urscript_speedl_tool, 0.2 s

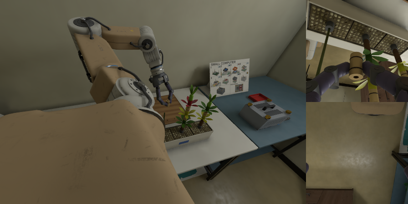R 380 310 -185, 0 100 0, -23 0 97, 126, tips 0 -74 146, 0 74 147. L 74 361 421, 34 87 -36, 74 -1 67, 11, tips 0 13 145, 0 -14 146. Base. Head 77 40. Camera 617, 0 65 76, 100 0 0

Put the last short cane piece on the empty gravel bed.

speedl(in_tool([0.002, -0.001, 0.000, 0.00, 0.00, 0.00]), a=5) # right
rq_move(0) # right
set_thumb([0.000, 0.000, 0.000]) # right
set_index([0.000, 0.000, 0.000]) # right
speedl(in_tool([-0.087, -0.178, -0.104, 0.38, 0.02, 0.63]), a=5) # left
rq_move(255) # left
set_thumb([0.000, 0.000, 0.000]) # left
set_index([0.000, 0.000, 0.000]) # left
set_base([0.000, 0.000, 0.00])
set_head([0.00, 0.00])
